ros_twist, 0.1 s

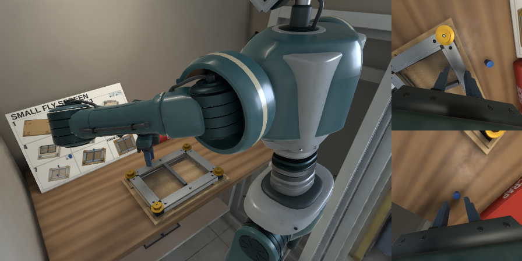R 439 -179 892, 0 0 -100, 73 69 0, 35. L 437 152 894, -1 1 -100, 70 -72 -1, 35. Base. Camera -208 524 1479, 61 -58 -54, -71 -71 -4

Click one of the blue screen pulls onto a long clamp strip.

right_twist: {linear: {x: 0.000, y: 0.000, z: 0.000}, angular: {x: 0.00, y: 0.00, z: 0.00}}
right_gripper: {position: 0.035}
left_twist: {linear: {x: 0.191, y: -0.116, z: -0.007}, angular: {x: 0.01, y: -0.02, z: 1.84}}
left_gripper: {position: 0.035}
cmd_vel: {linear: {x: 0.000, y: 0.000}, angular: {z: 0.00}}
